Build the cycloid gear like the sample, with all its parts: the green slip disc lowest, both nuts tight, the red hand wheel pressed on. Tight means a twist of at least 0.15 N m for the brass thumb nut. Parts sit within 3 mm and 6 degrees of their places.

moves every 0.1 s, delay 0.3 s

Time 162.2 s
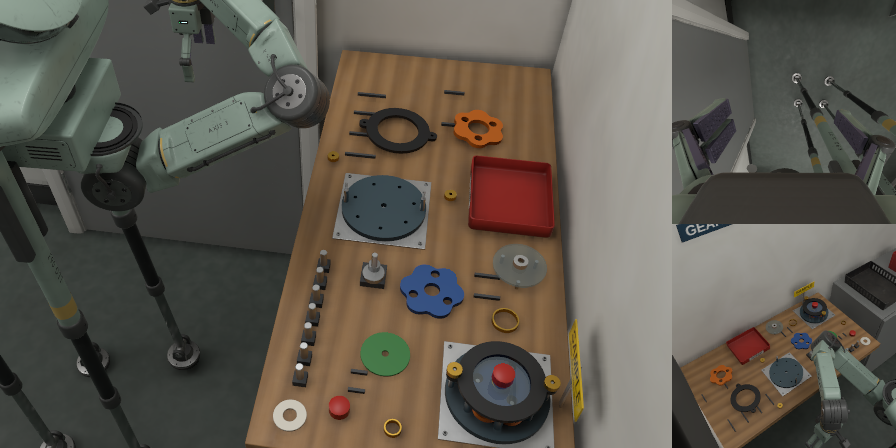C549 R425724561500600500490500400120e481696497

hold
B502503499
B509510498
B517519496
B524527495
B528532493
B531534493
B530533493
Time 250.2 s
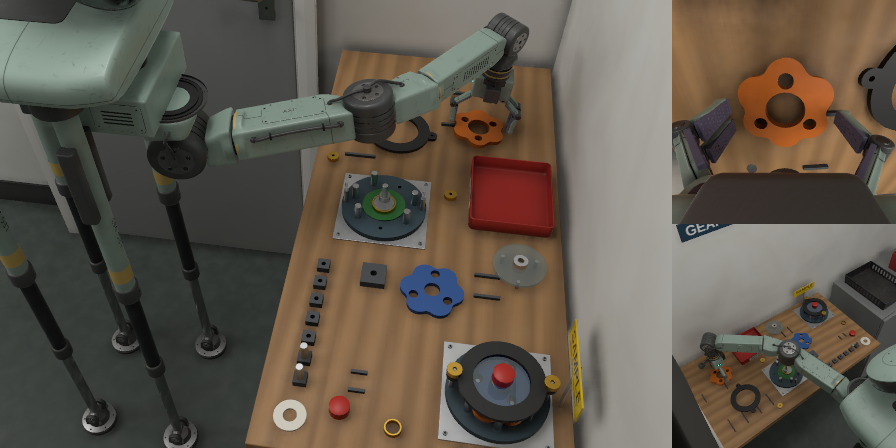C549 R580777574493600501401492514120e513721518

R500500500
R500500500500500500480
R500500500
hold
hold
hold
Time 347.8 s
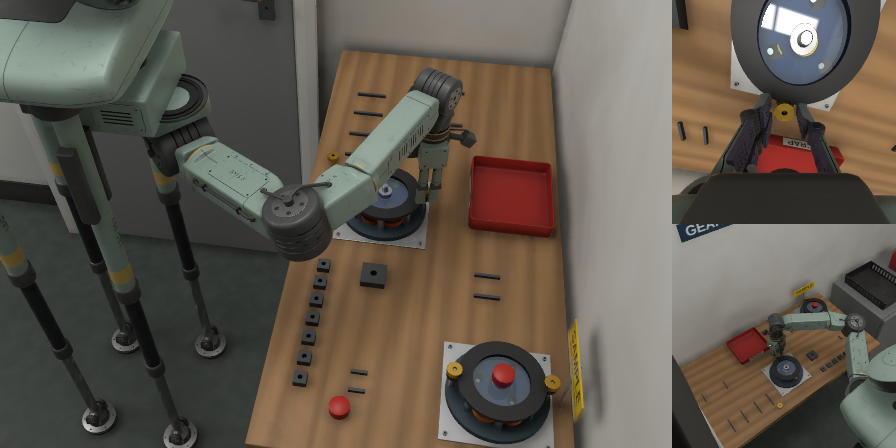C549 R542762508500600500480500598032e482713441

R500500500500445501500
R500500500500447500500
R500500500500446500500e501504500
R500500501500446500500e499493501
R500500500500446500500
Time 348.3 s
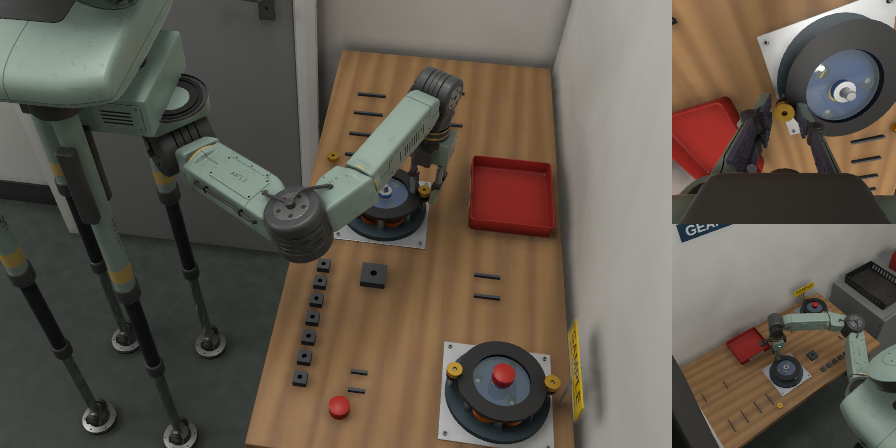C549 R542762508500600499405500532032e483715441

R500500500500445500500
R500501500500446501500
R500500500499446501500e499494500
R500500500500446500500e498491500
R500499500500446500500
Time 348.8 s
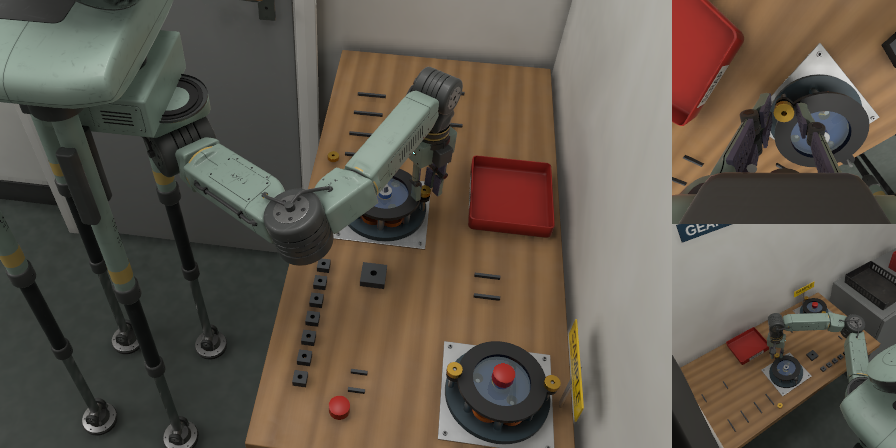C549 R542762508500600500431500428032e483717441

R500501500500446500500
R500500500500445500500
R500500500500450500500
R500500500500470500500
R500500500499489500500
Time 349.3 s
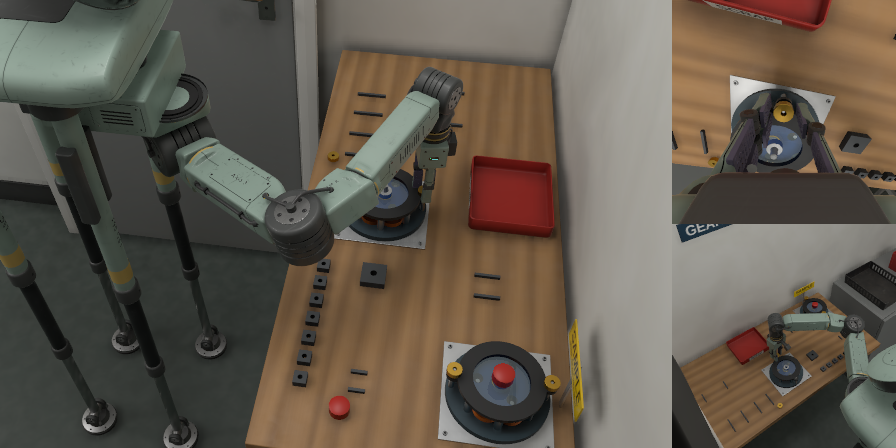C549 R542762508500600500516500401032e483716441

R500500500499498500500
R500500500500500500483
hold
hold
hold
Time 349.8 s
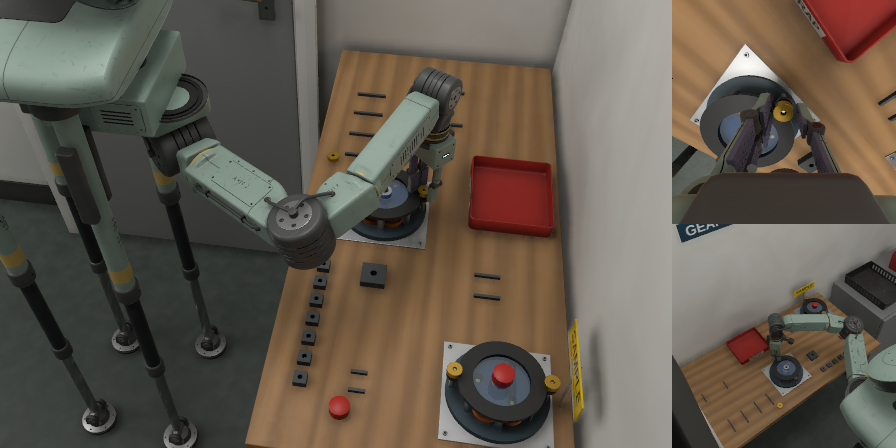C549 R542762508500600499560499420032e484718441

hold
hold
hold
hold
R500500500500504500500
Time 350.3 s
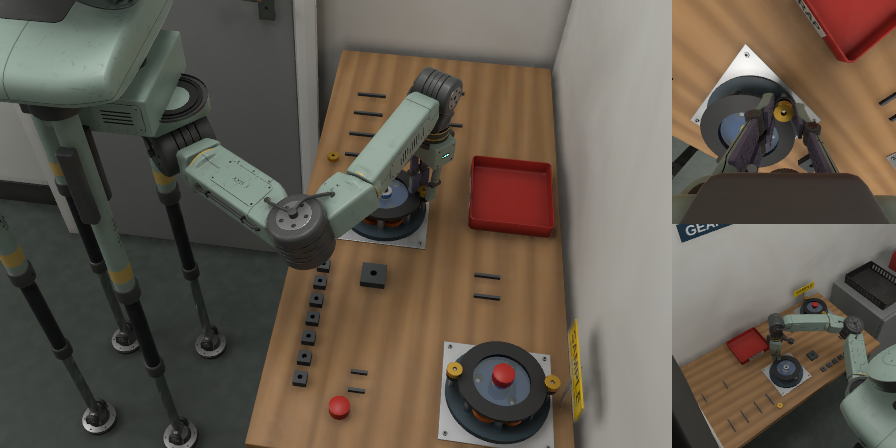C549 R542762508500600500560500420024e484719441

R500500500500523500500
R500500500500543500500
R500500500500552500500
R500500500500554500500
R500500500500554500500
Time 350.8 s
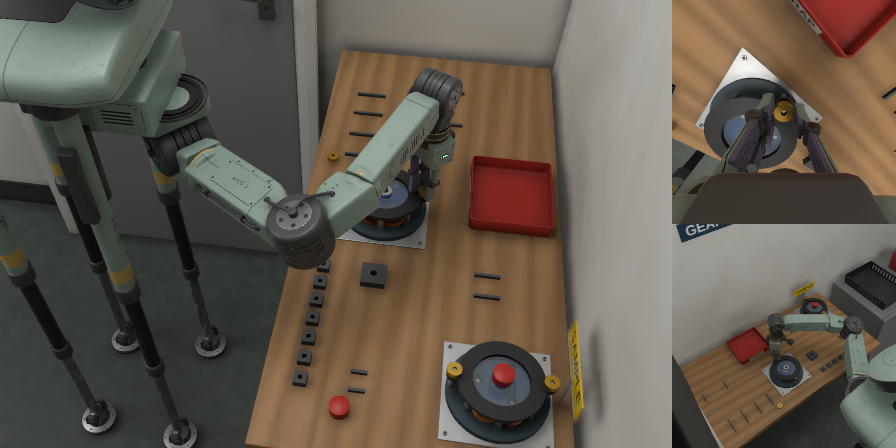C549 R542762508500600500547500412024e484718441

R500500500500554500500
R500500500500555499500
R501500500500555499500
R501500500500555500500
R501500500500554499500
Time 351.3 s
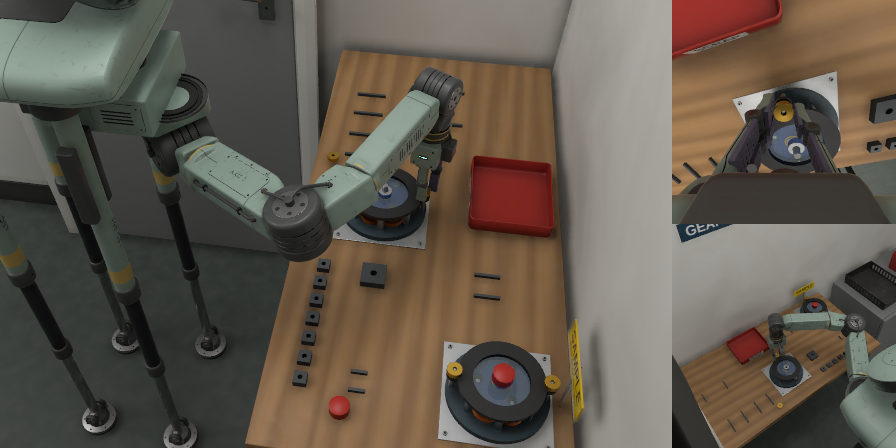C549 R542762508500600500451500413024e482713441

R501500500500554499500
R501500500500554499500
R501500500500554499500
R501500500500555499500
R501500500500554499500e497489503
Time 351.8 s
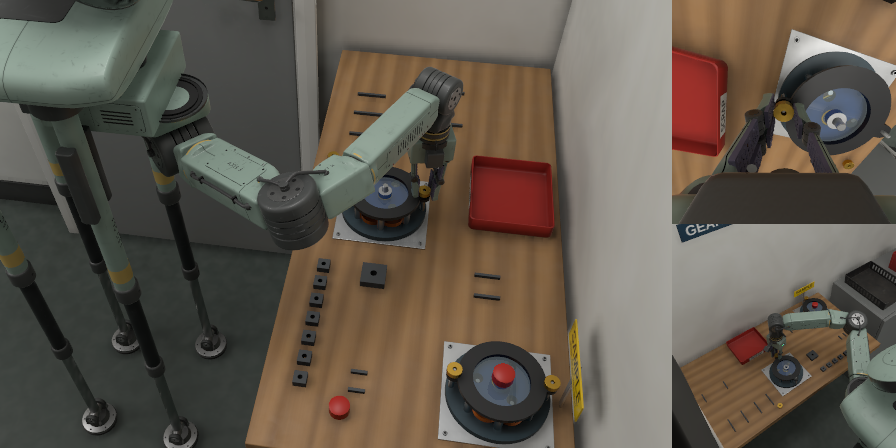C549 R542762508500600500400500498024e481706442

R501499500500554499500e500500500
R501499500499554499500
R501499500499553499500e500499500
R501499499499555499500e500503499
R501499499499554499500
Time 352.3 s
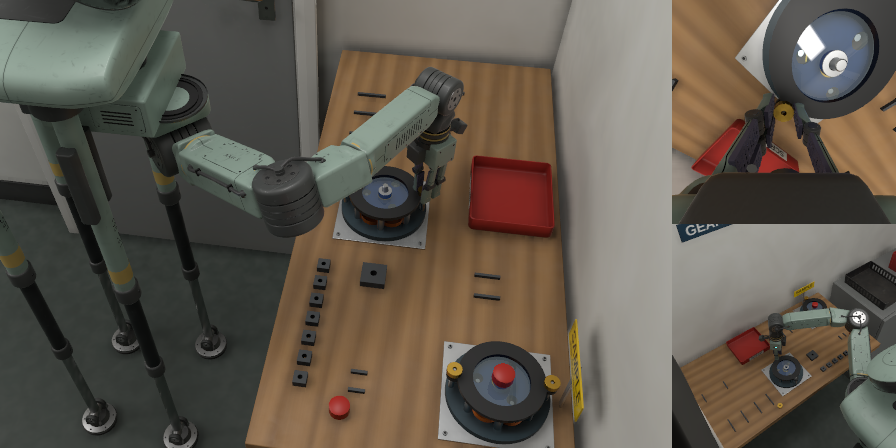C549 R542763509500600500447500585024e480701443

R500499499499554499500e500500500
R500499499500555500500e501502500
R500499499500554500500e500497501
R500499500499554500500e501501500
R500499500499554500500
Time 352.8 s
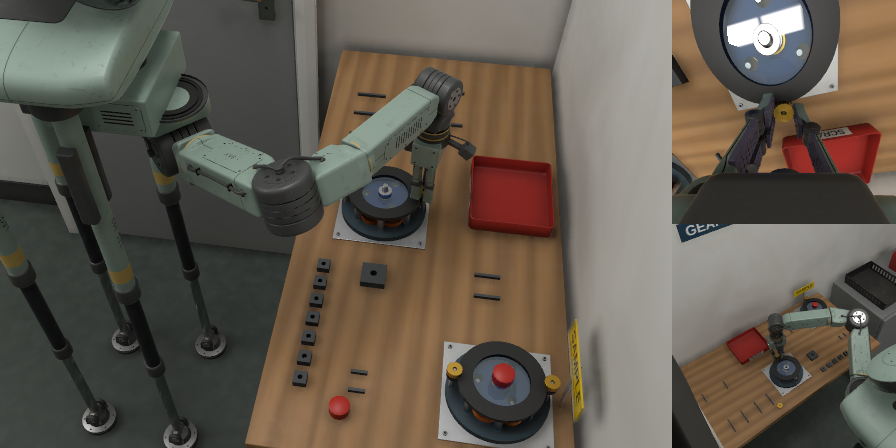C549 R542763509500600500554500584024e479701443

R500499499500554500500e497489503
R500499499500555500500
R500499500500550500500
R500499500499531500500
R500499500499512500500
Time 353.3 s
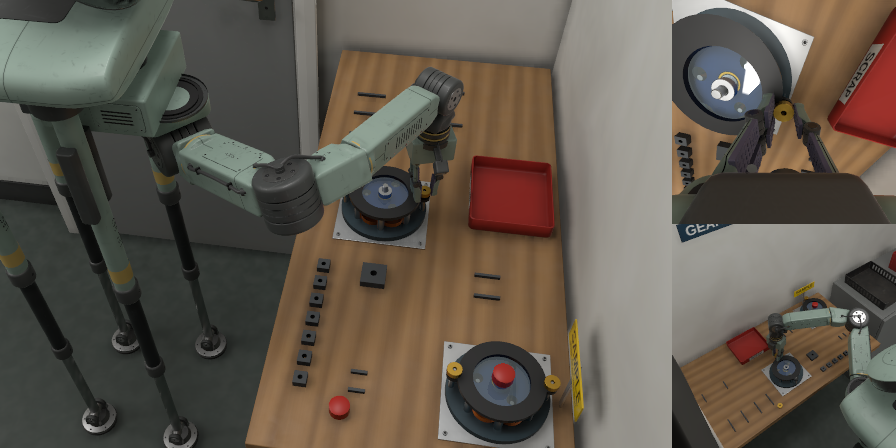C549 R542763508500600500600500497024e479697444

hold
hold
hold
hold
hold
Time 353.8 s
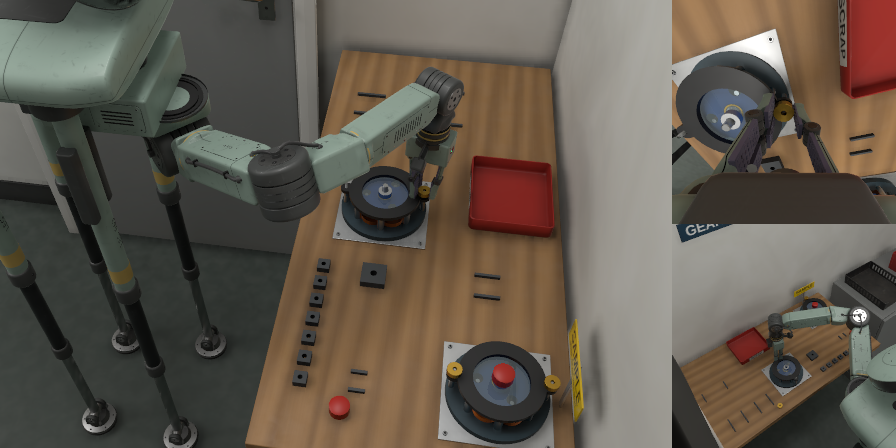C549 R542763508500600500591500459024e478694445

R500498499
hold
hold
R500498500500500500514
R500499500500500500508
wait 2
R500500500500487500500
R499500500500466500500e503514495
R499500500500451500500
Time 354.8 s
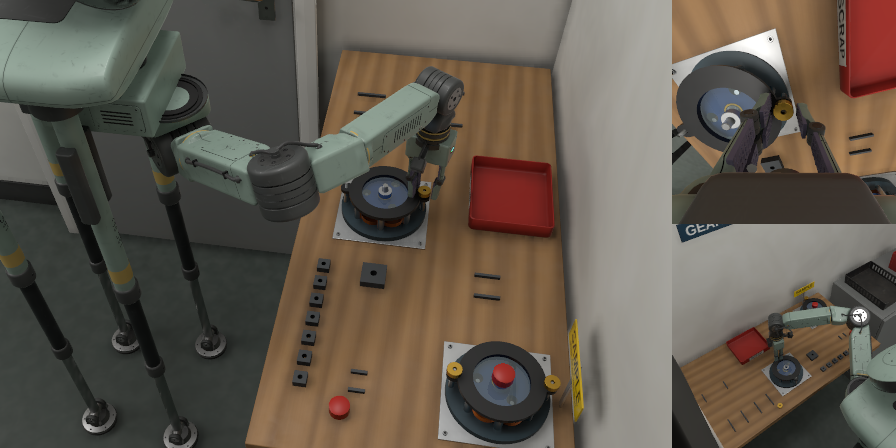C549 R542762508500600500591500459032e478694445

R500501500500447500500
R500500500500447500500
R500500500500446500500
R500500500500445500500
R500500500499446500500
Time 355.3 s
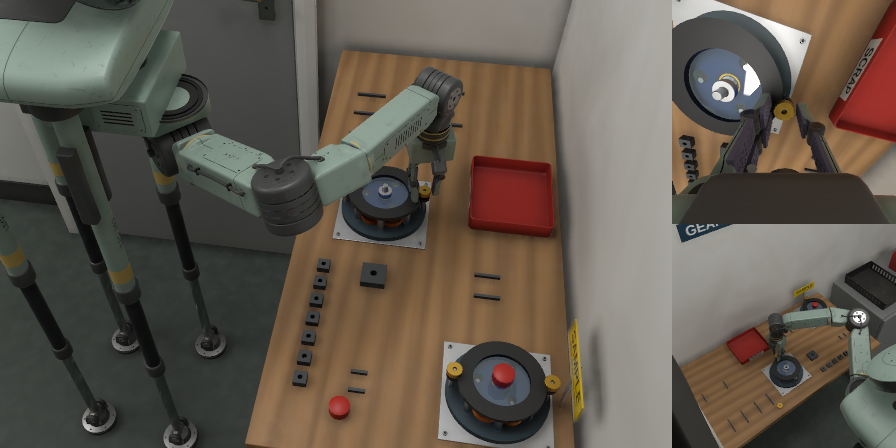C549 R542762508500600500595500532032e480702443

R500500500499446500500
R500500500500445501500
R500501500500446501500e505517499
R500500500500446500500
R500500500500445500500
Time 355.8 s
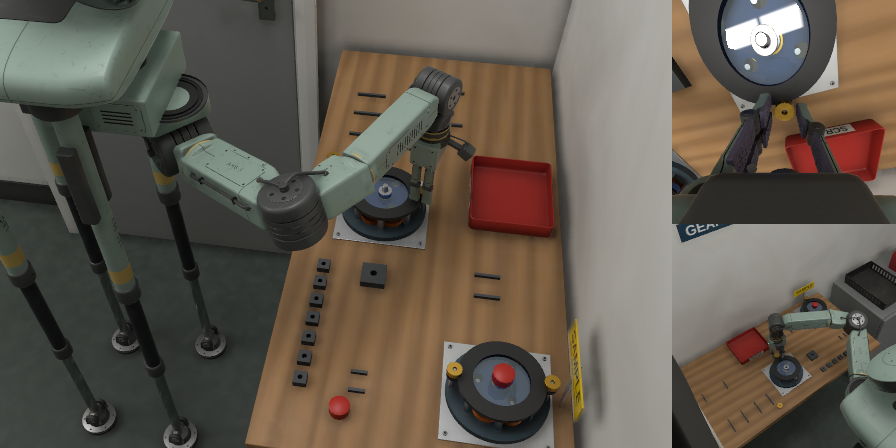C549 R542762508500600499531501595032e481707442

R500500500500445500500
R500500500500446500500
R500500500500447500500e501501501
R500500500500446500500e499493501
R500500500500447500500
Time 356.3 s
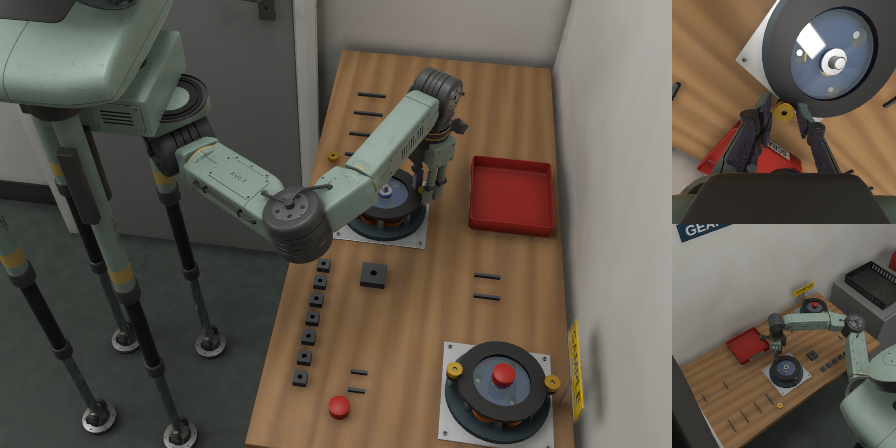C549 R542762508500600500427500568032e483716441

R500500500500445500500
R500501500499445500500
R500500500499447500500e500492502
R500500500500445501500
R500499500500446501500
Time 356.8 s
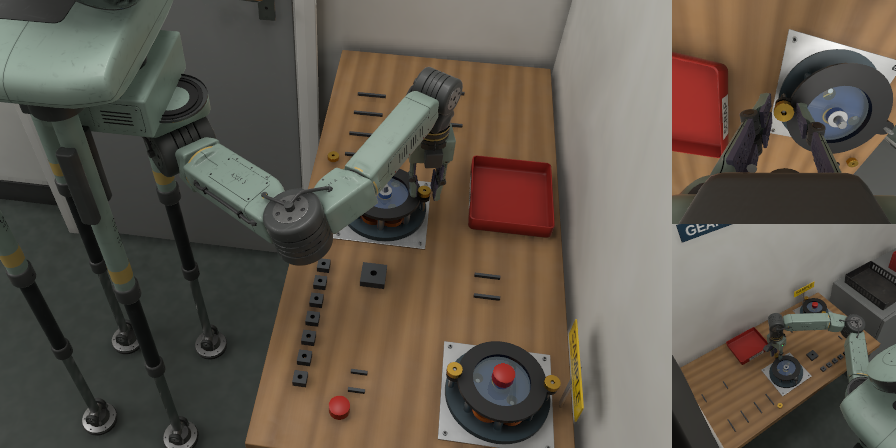C549 R542762508500600500402500481032e483716441

R500501500500447500500
R500500500500447500500e499496500
R500500500500446500500e498491500
R500499500500445500500
R500500500500445500500
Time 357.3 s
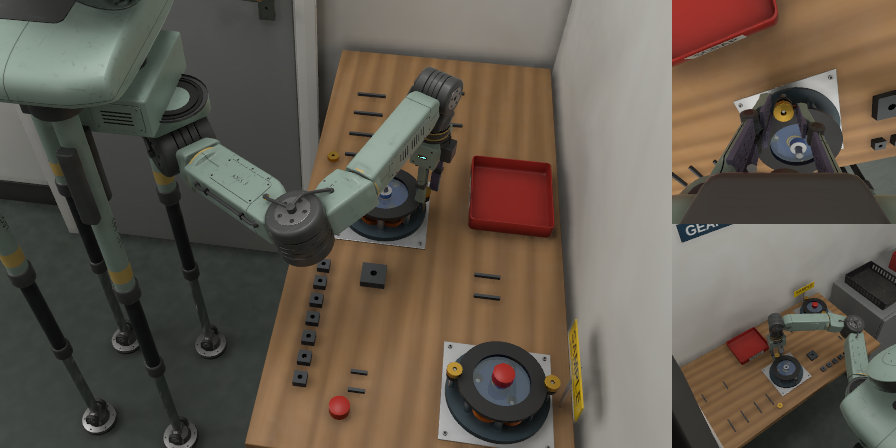C549 R542763508500600500474500403032e483716441

R500500500500459500500
R500500500499481500500
hold
R500501500500500500500
R500500500500500500483
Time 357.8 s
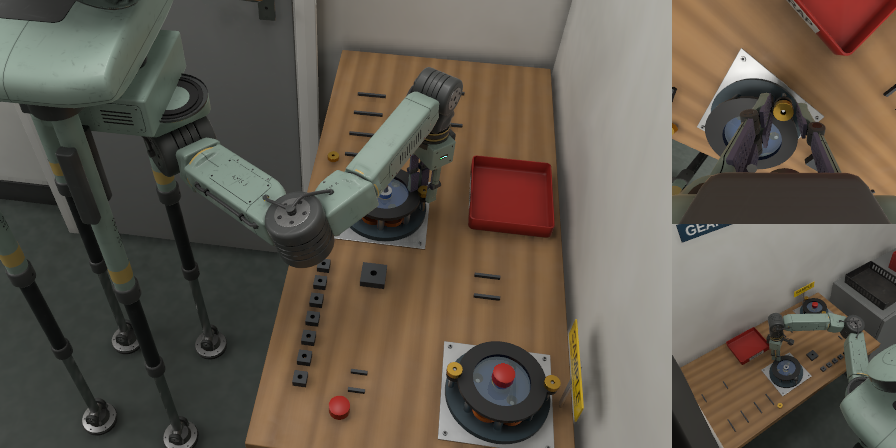C549 R542762508500600500556500417032e483717441

hold
hold
hold
hold
hold
